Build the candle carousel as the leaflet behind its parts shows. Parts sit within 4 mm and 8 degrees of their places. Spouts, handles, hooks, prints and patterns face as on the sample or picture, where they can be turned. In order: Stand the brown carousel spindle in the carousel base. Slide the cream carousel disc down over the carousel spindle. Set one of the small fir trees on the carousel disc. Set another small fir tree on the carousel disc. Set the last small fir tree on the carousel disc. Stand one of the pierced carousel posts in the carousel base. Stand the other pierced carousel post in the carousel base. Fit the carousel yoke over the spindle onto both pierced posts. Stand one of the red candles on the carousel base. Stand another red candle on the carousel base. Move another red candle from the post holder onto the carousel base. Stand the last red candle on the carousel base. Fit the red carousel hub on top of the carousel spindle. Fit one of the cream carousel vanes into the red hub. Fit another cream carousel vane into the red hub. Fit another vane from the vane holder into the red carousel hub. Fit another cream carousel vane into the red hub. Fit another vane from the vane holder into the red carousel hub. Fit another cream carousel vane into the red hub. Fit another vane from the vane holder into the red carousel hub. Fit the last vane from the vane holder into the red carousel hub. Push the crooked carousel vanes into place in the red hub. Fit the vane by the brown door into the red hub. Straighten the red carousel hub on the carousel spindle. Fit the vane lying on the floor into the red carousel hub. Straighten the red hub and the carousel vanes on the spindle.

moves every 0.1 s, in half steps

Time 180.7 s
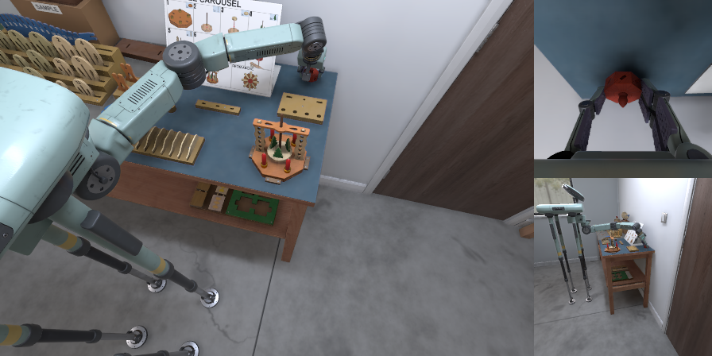C559 R546661460515587548405500530053e450615407

R503454463500502500500
R504452453500506500500e490480503
R505456444501510502500
R504462442499514503500
R508460439498516501500
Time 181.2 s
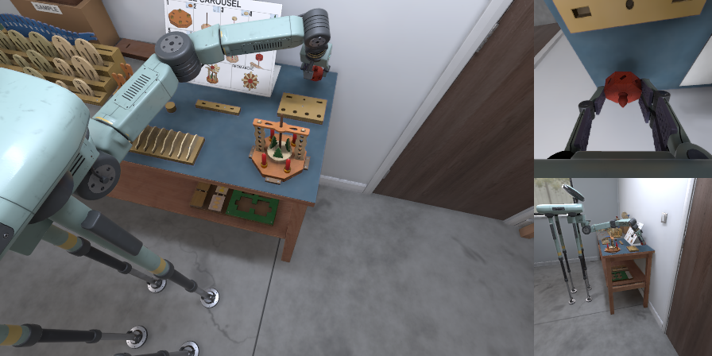C559 R548650447519587546408500538053e447610407

R506462441500516500500
R507462443500516500500
R506462441500518500500
R506460439498518501500
R506460441498516501500
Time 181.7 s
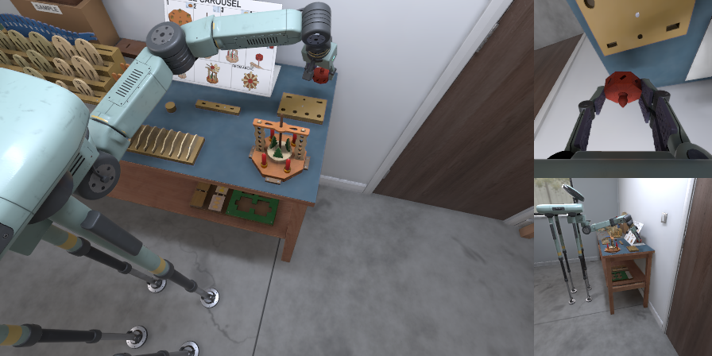C559 R549639431526586543415500552053e444604407

R506462441498516501500
R506462441500516500500
R506460441500518500500
R506460439500518500500
R506460439500516500500e504488492
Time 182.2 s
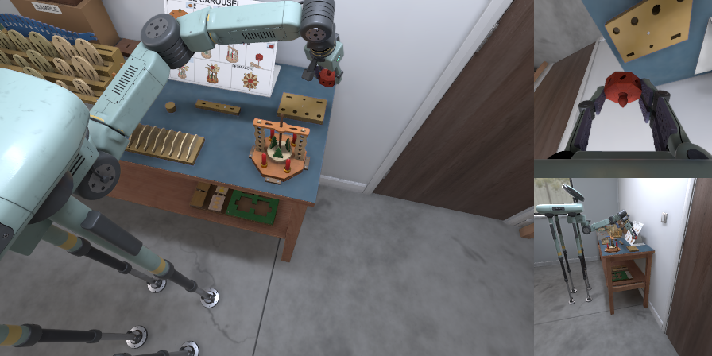C559 R551629416532586539424500565053e444598406

R506462439500516500500
R508462441500518500500
R507462443500516500500
R506460441500516500500
R506462441500516500500
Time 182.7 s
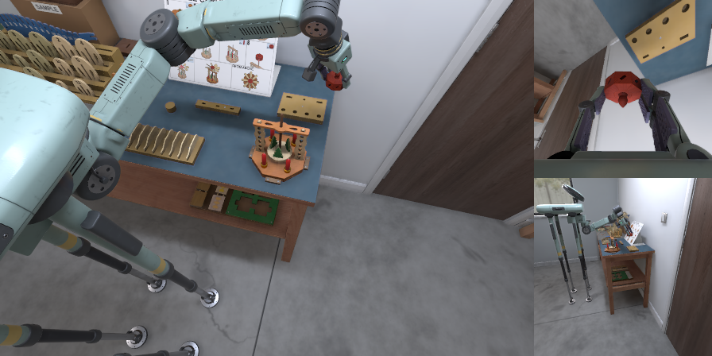C559 R552619400538586534434500575053e446594403

R508460439498518501500
R506460439498518501500
R506460441500516500500
R506462439500514500500
R505464444500512500500
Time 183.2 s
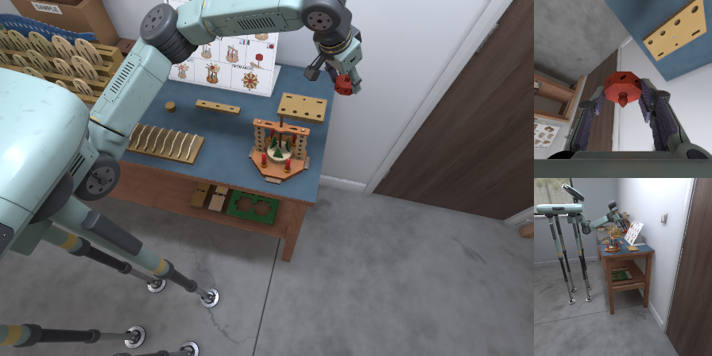C559 R554609384542587527446500584053e449589398

R505472456500508500500
R503480472
R502490487
hold
hold
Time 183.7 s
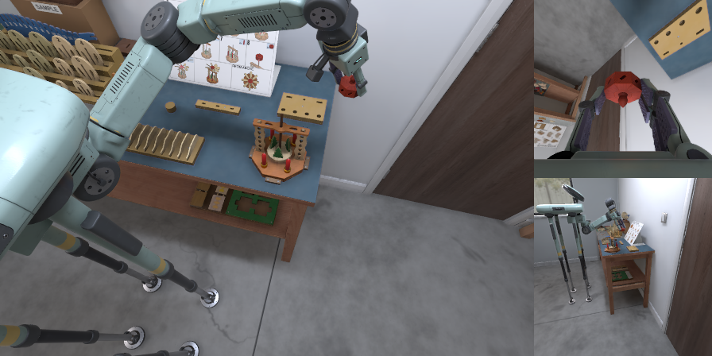C559 R554605379543586527448500585053e451586395

R500500500
hold
B499501500
B496507500
B492515500
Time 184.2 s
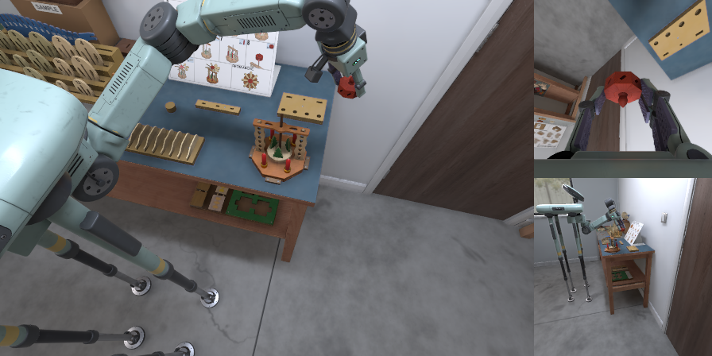C559 R553606378542587526448500585053e450586395

B487524500
B484531500
B481535500
B480538500
B479539500
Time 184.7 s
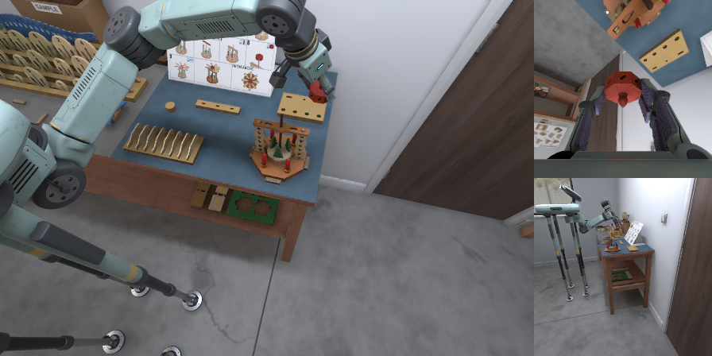C559 R534605374543586527448500585053e433586390

B479539500
B481536501
B483532501
B486525500
B490518500
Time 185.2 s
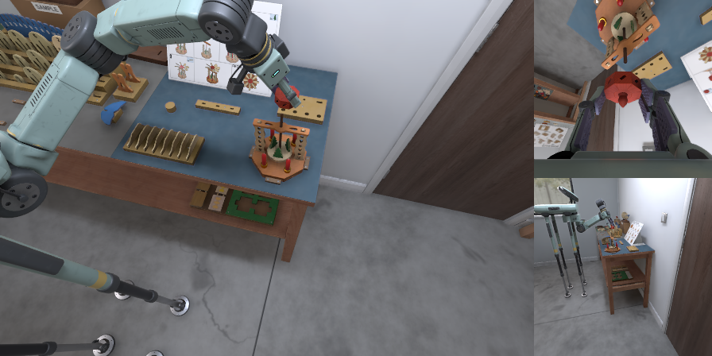C559 R515605369543586527447500585053e412586386

B495510500
hold
hold
hold
hold
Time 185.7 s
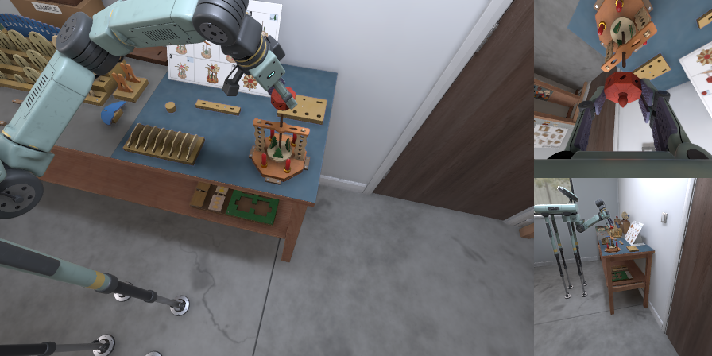C559 R513605369543587527447500585053e410586385

hold
hold
hold
R500508500
R503518501e505522509
R503524501e508532512
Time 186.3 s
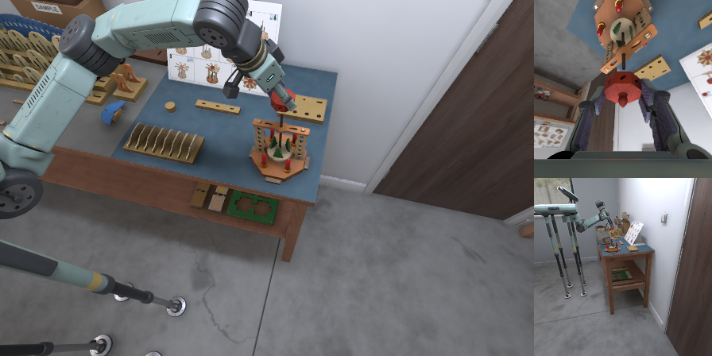C559 R513608369543586526447500585053e410588386

R502522499e507528510
R500512500
R500506500
hold
hold
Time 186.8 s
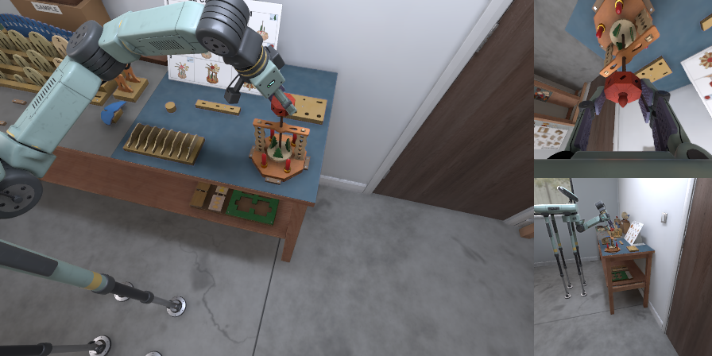C559 R514610369543587527447500585053e411592387

hold
R499508503
R499518503498502501500
R499524503
R500524500
R500520500
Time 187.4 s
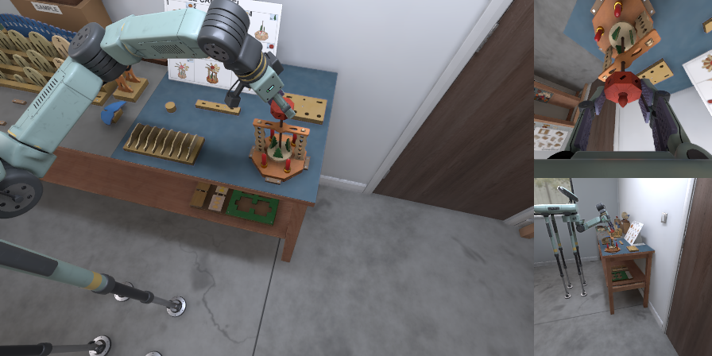C559 R513615369543587526448500585053e410594389

R500518500
R500516500
R499518498
R501522497
R502524499
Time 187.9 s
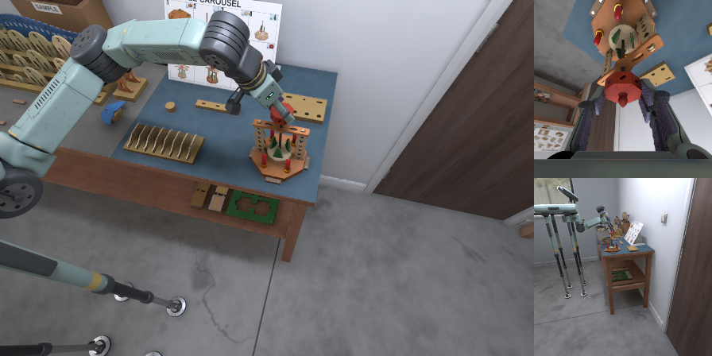C559 R513618369543587526448500586053e410596390

R502520499
hold
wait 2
R501504502
R501502502
R501500502
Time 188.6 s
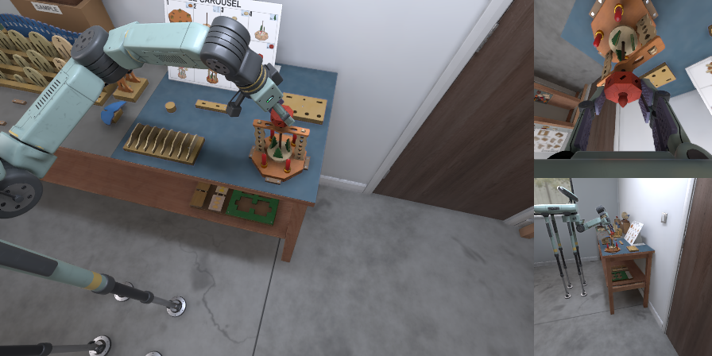C559 R513620369543587526448500586053e410596390

R502500499500500500515
hold
hold
hold
hold
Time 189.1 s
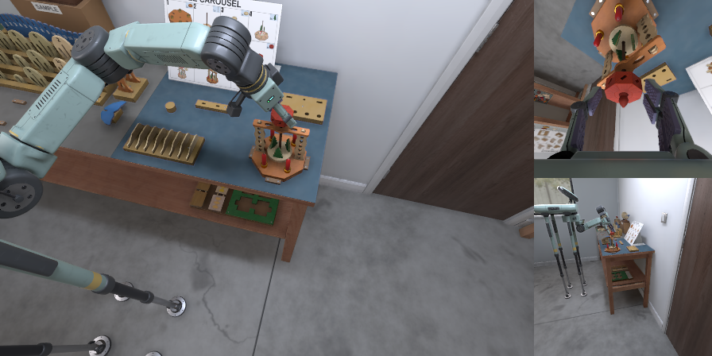C559 R514620369543587526448500586068e410596390

hold
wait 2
R495490497
R487478494
R477462488
R467458488501498502460
